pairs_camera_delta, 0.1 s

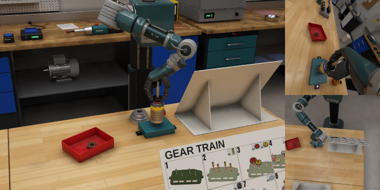R 59 7 1365, -1 92 40, -100 -5 8, 33, tips 14 21 125, 24 69 126, 6 69 125, -10 43 56, -22 42 51. Base. Camera 1583, 1 -91 -41

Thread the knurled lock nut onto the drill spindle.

position x=+1 y=+0 z=+1 rotation rx=+0.2 ry=+0.0 rz=-0.3 grip=+6 thumb thumb_x=+0 thumb_y=-5 thumb_z=+0 index index_x=+0 index_y=+7 index_z=+0 middle middle_x=+0 middle_y=+5 middle_z=+0 ring ring_x=+0 ring_y=+0 ring_z=+1 little little_x=+1 little_y=-1 little_z=+0 | base forward=+0 left=+0 turn_left=+0.0
